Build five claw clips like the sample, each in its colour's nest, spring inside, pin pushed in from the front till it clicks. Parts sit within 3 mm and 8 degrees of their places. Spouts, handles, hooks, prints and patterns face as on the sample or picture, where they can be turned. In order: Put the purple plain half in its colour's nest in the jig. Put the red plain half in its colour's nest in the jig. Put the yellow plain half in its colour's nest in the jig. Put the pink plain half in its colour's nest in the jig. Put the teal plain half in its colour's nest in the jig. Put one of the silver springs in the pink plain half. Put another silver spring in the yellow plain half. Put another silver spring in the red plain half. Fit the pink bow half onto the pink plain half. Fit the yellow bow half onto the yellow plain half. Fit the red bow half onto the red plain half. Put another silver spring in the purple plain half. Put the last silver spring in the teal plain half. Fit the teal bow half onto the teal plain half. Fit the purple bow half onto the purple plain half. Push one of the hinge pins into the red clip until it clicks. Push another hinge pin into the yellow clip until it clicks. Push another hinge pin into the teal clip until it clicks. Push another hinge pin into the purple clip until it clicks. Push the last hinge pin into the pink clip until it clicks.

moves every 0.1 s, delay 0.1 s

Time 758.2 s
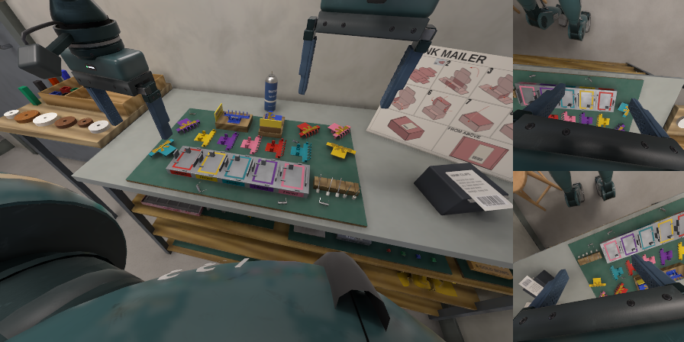C547 R535537320500600500406500535110e589496270 L447556326500600501406500535110e386508282 E521547

hold
B501501502
B503505507
B506510513
B509516519
B512520526
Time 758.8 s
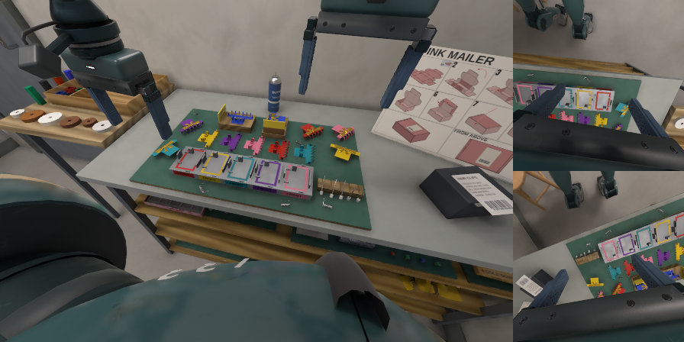C547 R535537320499600500406500535110e587496272 L447556326500600501406500535110e384508283 E521547

B514524531
B516528536
B517532540
B518534544
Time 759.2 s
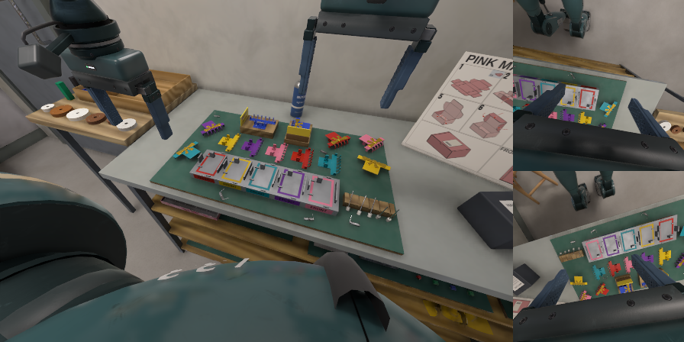C547 R535537320499600500406500535110e589496270 L447556326500600501406499535110e385508283 E521547

B520536546
B521537547
B521537548
B520537548
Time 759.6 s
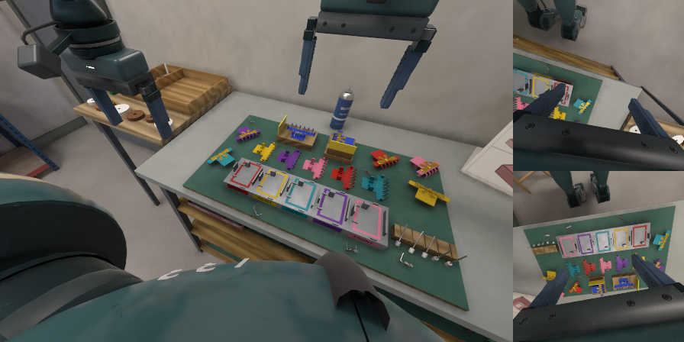C547 R535537320500600500406500535110e589496270 L447556326500600501406500535110e385508282 E521547

B519536547
B519535544
B518532541
B517529538
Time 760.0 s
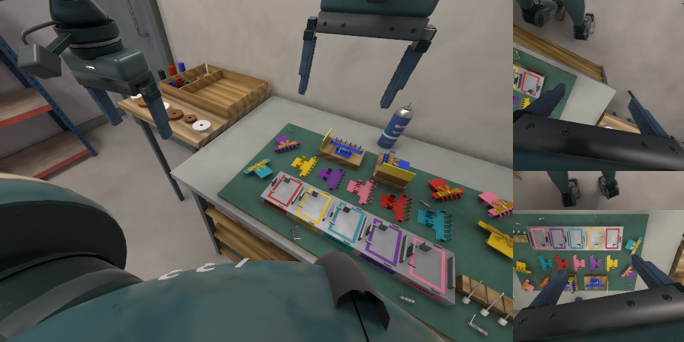C547 R535537320500600500406500535110e587496273 L447556326500600501406500535110e384508282 E521547

B514526533
B512522528
B510517522
B507512516
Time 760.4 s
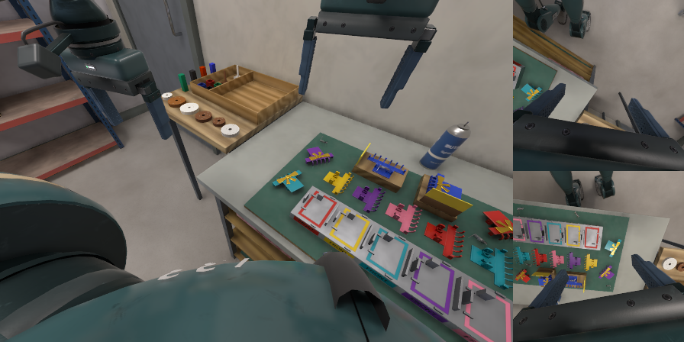C547 R535537320500600500406500535110e588496271 L447556326500600501406500535110e385508282 E521547

B504507509
hold
hold
hold
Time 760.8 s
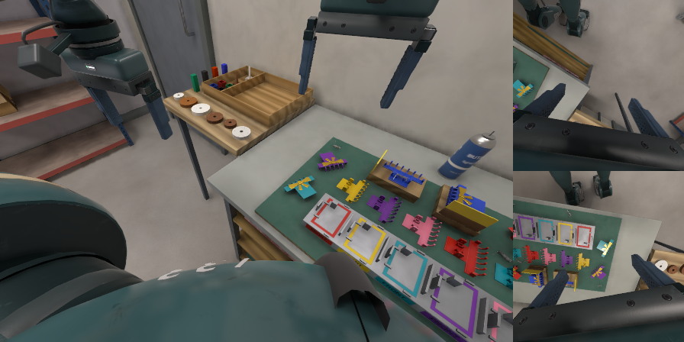C547 R535537320500600500406500535110e589496270 L447556326500600501406500535110e386508282 E521547

hold
hold
E496500
E477498
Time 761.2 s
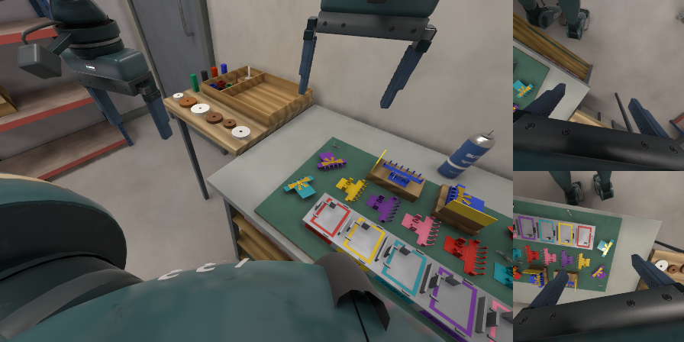C547 R535537320500600500406500535110e589496270 L447556326500600501406500535110e386508282 E521547

E450496
E427495
E423495
E442496
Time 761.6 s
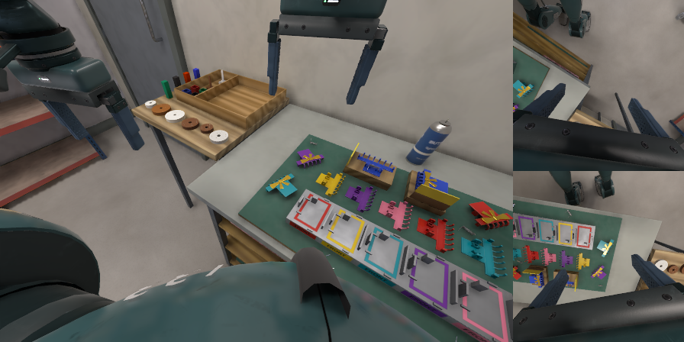C547 R519538324500600500402500519110e581496284 L431556315500600501402500519110e378508262 E512547

hold
hold
hold
hold
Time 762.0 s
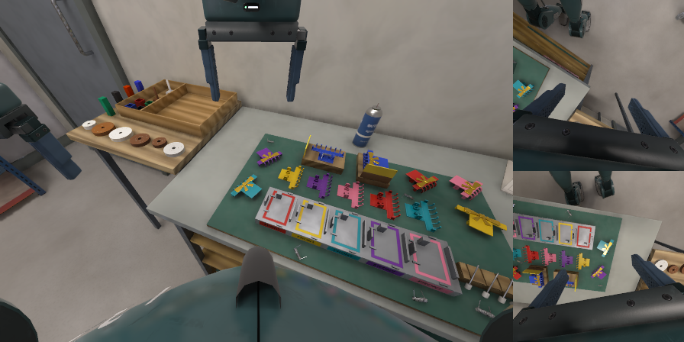C546 R500538325500600500400500499110e568497298 L416556299500600500400500499110e374509237 E500546

hold
hold
R504506501500504500497
R509514503500509500500
R516526507500517500500
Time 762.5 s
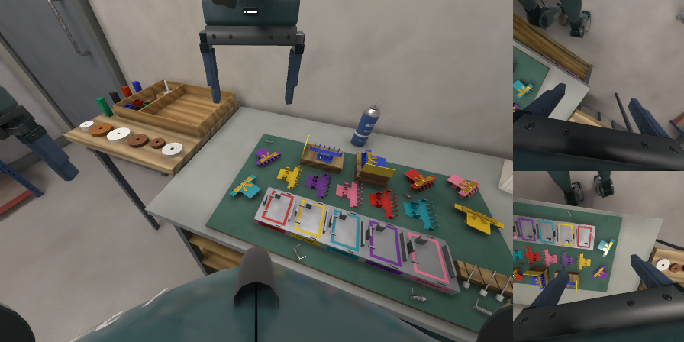C546 R501540326500600500400500503107e569497298 L416556299500600501400500499110e374509236 E500546

R523536510500524500500
R530542512500530500500
R534544513500535500500e528511498
R535544513500537500500
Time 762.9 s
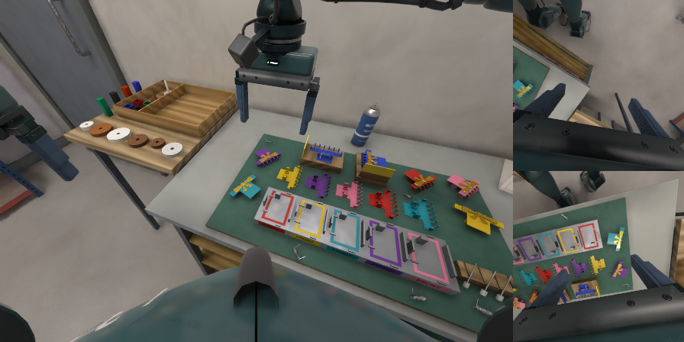C546 R514558331500600500412500547107e581503299 L416556299500600500400500499110e374509236 E500546

R535544513500537500500
R535544514500536500500
R536544514500537500500
R535544513500537500500e518513497
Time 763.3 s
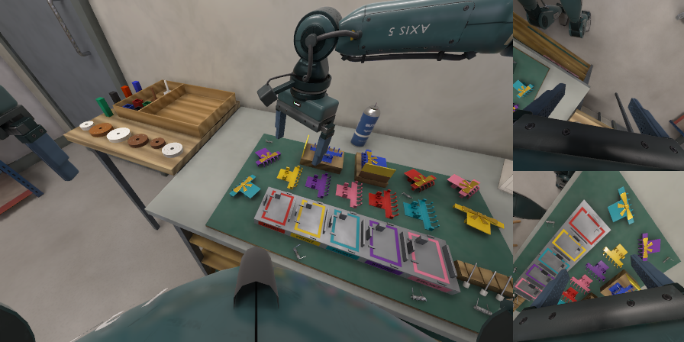C546 R527575336500600499444500583107e589508299 L416556299500600501400500499110e374509236 E500546

R535544514501537500500
R535544514501537500500
R535544513500536500500
R531542512500532500500
